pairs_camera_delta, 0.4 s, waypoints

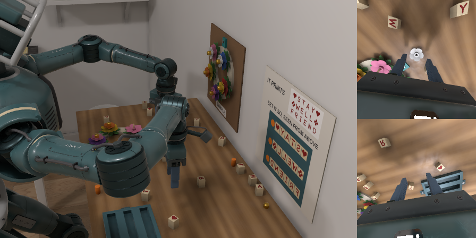R -15 156 1077, -2 88 48, 18 48 -86, 50. L -46 14 1444, -2 88 48, 84 27 -47, 50. Base. Camera 753, 1 -88 -48

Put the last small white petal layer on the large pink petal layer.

R: position x=+0 y=+0 z=+0 rotation rx=-0.1 ry=+0.1 rz=-0.2 | L: position x=-1 y=+32 z=+17 | base forward=+0 left=+0 turn_left=+0.0
